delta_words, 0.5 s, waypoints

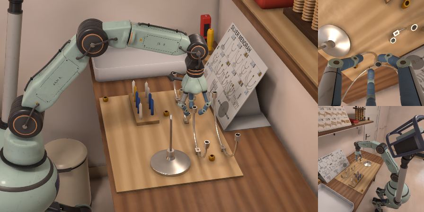R 121 1055 1606, -1 100 0, 80 1 60, 40, tips 0 -29 145, 25 13 145, -23 13 145. Base. Camera 1201, 0 54 84, 100 0 0

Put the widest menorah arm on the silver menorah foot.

R right 106 down 86 near 64 cw 25 tipright 1 open 11t500496501i504504501m494504501 B500500500
